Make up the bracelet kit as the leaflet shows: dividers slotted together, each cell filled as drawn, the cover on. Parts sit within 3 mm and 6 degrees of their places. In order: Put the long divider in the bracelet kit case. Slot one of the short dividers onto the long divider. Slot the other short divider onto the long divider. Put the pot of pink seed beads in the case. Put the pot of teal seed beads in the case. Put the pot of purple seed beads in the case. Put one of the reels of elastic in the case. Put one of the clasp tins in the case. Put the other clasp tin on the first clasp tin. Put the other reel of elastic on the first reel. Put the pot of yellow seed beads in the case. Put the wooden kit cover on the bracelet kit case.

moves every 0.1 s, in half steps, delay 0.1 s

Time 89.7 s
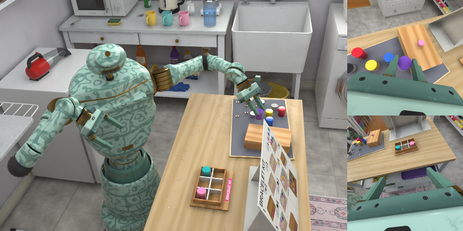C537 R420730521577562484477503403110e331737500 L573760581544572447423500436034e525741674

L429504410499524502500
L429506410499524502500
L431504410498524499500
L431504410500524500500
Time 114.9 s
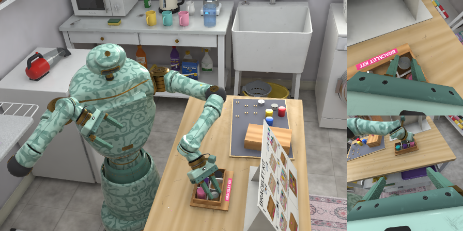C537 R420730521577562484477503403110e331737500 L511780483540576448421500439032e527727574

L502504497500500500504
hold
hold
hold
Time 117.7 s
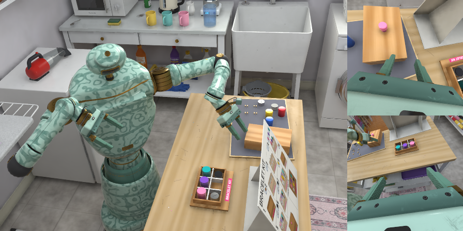C537 R420730521577562484477504403110e331737500 L551769559552575459439499421052e539731652

L555508598502490501500e446542584
L553508597500490500500
L554508599501490498500
L554508599502490501500
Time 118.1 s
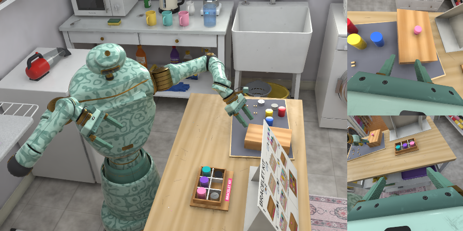C537 R420730521577562484477504403110e331737501 L562770580554575463444499417052e527740671

L554506599502490501500e436524556
L553506597500490500500e437524550
L554506599500490500500e440518544
L554506599502490501500e446512538
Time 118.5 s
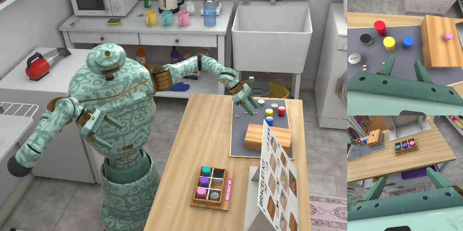C537 R420730521577562484477504403110e331737500 L573770601557575467450499413052e515745683

L554508599502490501500
L552508596500490500500
L545506583500492500500
L536506566501494498500e467502518
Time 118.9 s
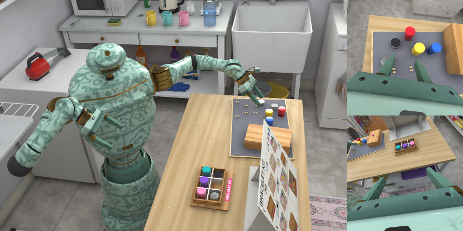C537 R420730521577562484477503403110e331737501 L584770622559576471456500410052e506747688

L522504538501496498500e474506513
hold
hold
hold
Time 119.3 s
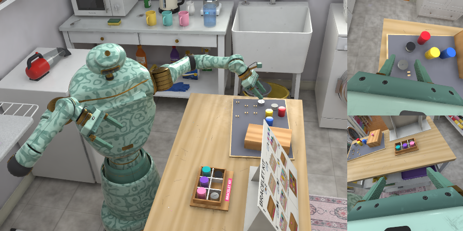C537 R420730521577562484477503403110e331737501 L589770632560575473459500409052e504748689

hold
L505524498500500500494
L505544498
L505548498
L504542498
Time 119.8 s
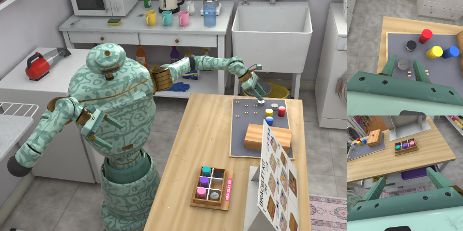C537 R420730521577562484477503403110e331737501 L589775631560575473459500409046e503749689

L503534499
L503526499
L503516499
Le485504506
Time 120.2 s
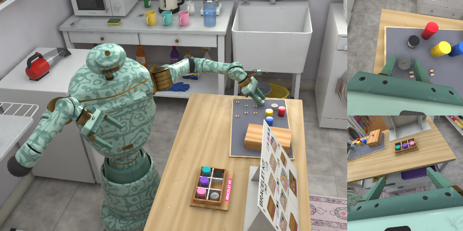C537 R420730521577562484477503403110e331737501 L589781631560575473459500409046e502752689

hold
L504506500499500502460
L504506500499500502460
L504506498502500501467
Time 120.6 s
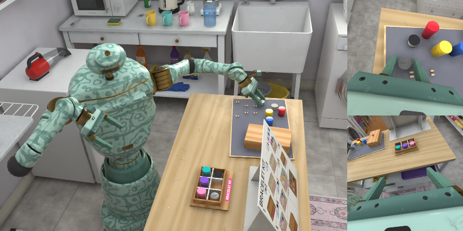C537 R420730521577562484477503403110e331737501 L589781631560575473459500409033e502753689

hold
hold
hold
L504486500
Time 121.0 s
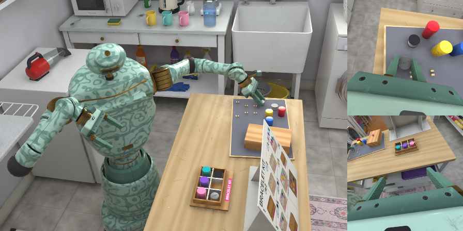C537 R420730521577562484477503403110e331737501 L589782631560575473459501409032e503752689

L504464500
L502440497e496478511
L499428490500502500500
L487432463497508501500
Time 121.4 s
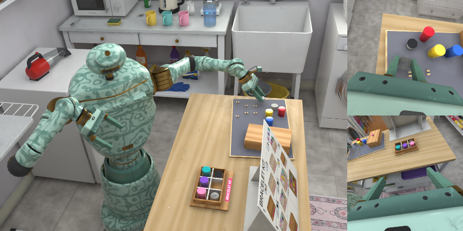C537 R420730521577562484477503403110e331737501 L589774631560576473459501409032e504749689

L474446432500512500500
L462472412500512500500
L457494402500512500500e524488486
L455502397500514500500e529494482
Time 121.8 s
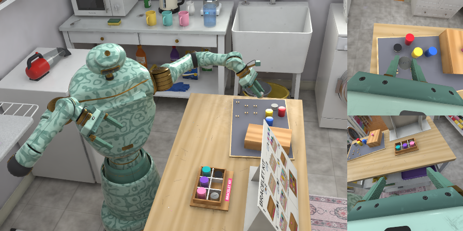C537 R420730521577562484477503403110e331737501 L582762619558575469453500412032e509743688

L453502396499514502500e537490475
R505502498503500499500 L453506396499514502500e541486468
L453502396497514501500e545482466
L452504397500514500500e550480457
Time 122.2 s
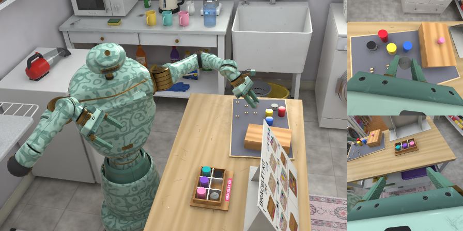C537 R420730521577562484477504403110e331737501 L571761598555576464445501417032e518741681

L452502397500514500500e555474444
L452506397500514500500
L453504396500514500500
L452502397499514502500
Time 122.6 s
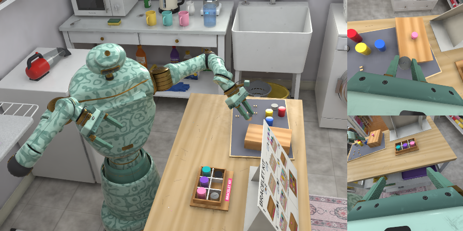C537 R420730521577562484477504403110e331737501 L560762576551575459437501423032e530736669

L451502396497514501500
L451504396500514500500
L452504397500514500500
L453502396500514500500
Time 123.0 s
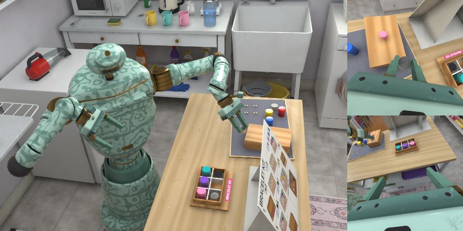C537 R420730521577562484477504403110e331737501 L550762557547575455430500428032e540730650

L452502397500514500500e521468386
L451504399500514500500
L452502397498512499500
L452502397497512501500
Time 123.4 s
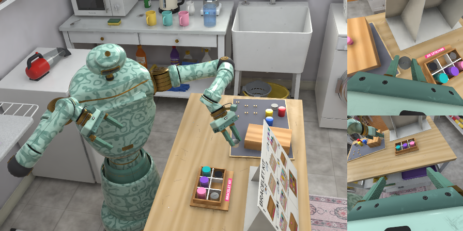C537 R420730521577562484477504403110e331737500 L538762533542576450423501436032e544725628

L451502396499514502500
L451502396500514500500
L451502399500514500500
L452502397498514499500
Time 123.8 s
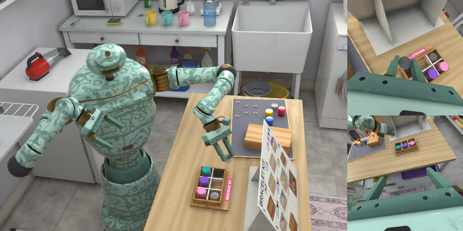C537 R420730521577562484477504403110e331737500 L527762512537576447417501444032e542723605

L454504398498514499500e458482400
L456516404498514499500
L458528412498514499500
L473550439500510500500
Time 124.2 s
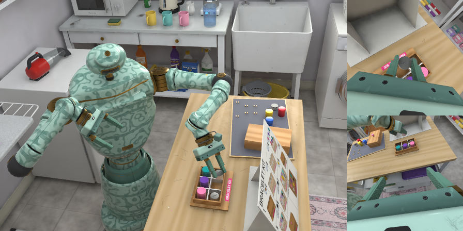C537 R420730521577562484477504403110e331737501 L516763490532576443412501452032e535722586

L491558467500506500500
L500542488
L504518498
hold
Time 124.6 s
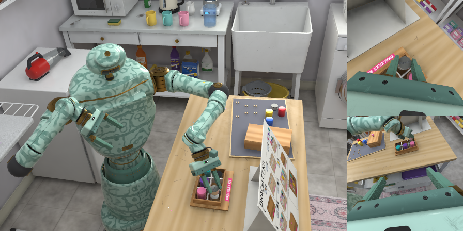C537 R420730521577562484477504403110e331737501 L511772482529576441410501456032e531727579

hold
L505518498
L505528498
L503528499
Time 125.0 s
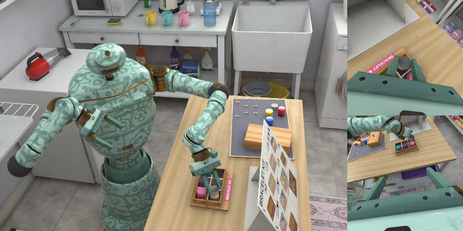C537 R420730521577562484477504403110e331737501 L511773482529576441410501456032e531728579

L503520499
L503514499
hold
hold
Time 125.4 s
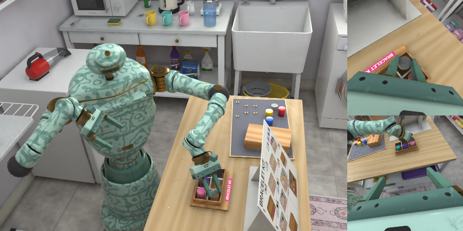C537 R420730521577562484477504403110e331737501 L511777482529576441410501456032e531730579

L504506498500500500510
L504506498500500500508
hold
hold
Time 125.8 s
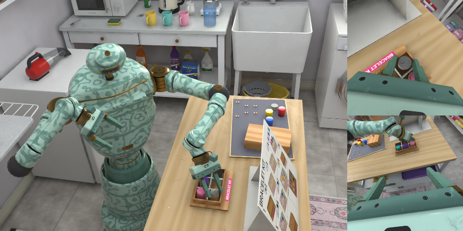C537 R420730521577562484477504403110e331737501 L511778482529575441410501456040e531730579

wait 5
L502504497
hold
hold
hold
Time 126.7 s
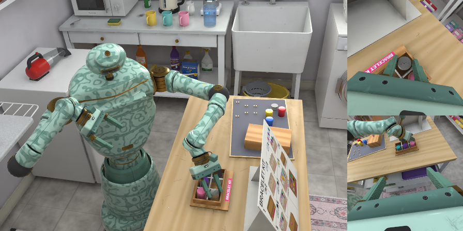C537 R420730521577562484477504403110e331737501 L511777482529575441410501456040e531730578

L503484499
L505466503
L516460521502496501500
L532466541502490501512
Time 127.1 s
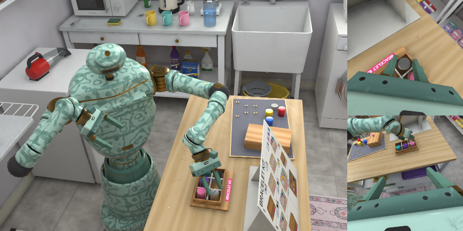C537 R420730521577562484477504403110e331737501 L512772483529575441410501456040e531728579

L549482564502488501500
L559498579502488501500
L564506587502488501500
L564508589502486501500
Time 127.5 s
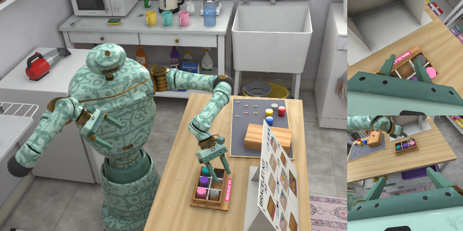C537 R420730521577562484477504403110e331737501 L520768495533576444414501450052e537725590

L563508591501486503500
L565508592501486503500
L566508590502486501500e512492580
L564508589502486501500
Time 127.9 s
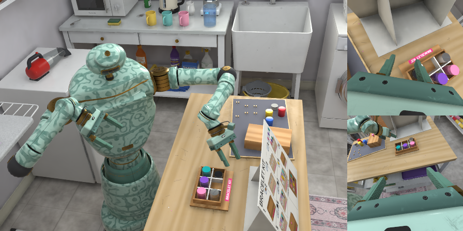C537 R420730521577562484477504403110e331737501 L533769515538576447419500441052e543726610

L564506589502488501500
L566508590502488501500
L566508590502486501500
L563508591503486502500
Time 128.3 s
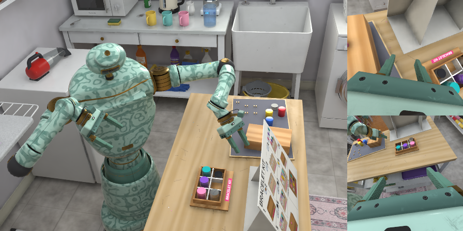C537 R420730521577562484477504403110e331737501 L546769534543576451425500434052e544727630

L562506590502486501500
L563506591502486501500
L565508592502486501500
L564508589502488501500e468516576
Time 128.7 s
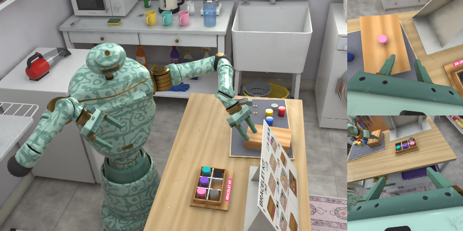C537 R420730521577562484477504403110e331737501 L559769554547577457432500427052e540730649

L564508589502488501500e468520569
L564506589501486503500e463522566
L562506593501486503500
L562508593502486501500
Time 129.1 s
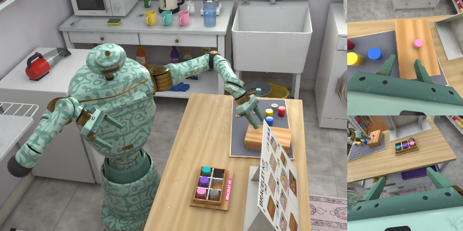C537 R420730521577562484477504403110e331737501 L572769573550578461439500421052e533734664

L562508590502486501500
L563508591502486501500
L563506591502488501500e463510541
L562506590502488501500e467510534
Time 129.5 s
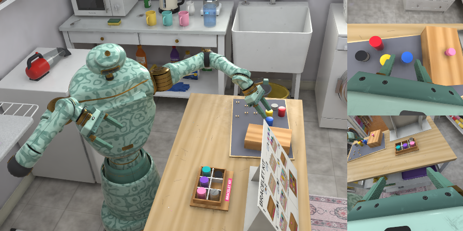C537 R420730521577562484477504403110e331737501 L587770595553578468448500415052e526736674

L562508590499486502500e469508531
L561508587500486500500e470506529
L553506576502488501500e476504523
L543506561502490501500
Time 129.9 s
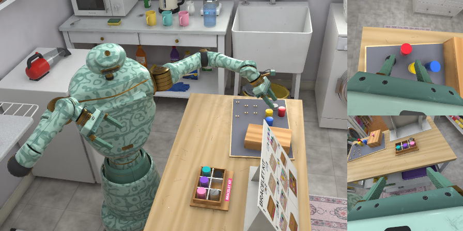C537 R420730521577562484477504403110e331737501 L599771614556579473456500410052e521738678

L527506534
hold
L504504500
hold
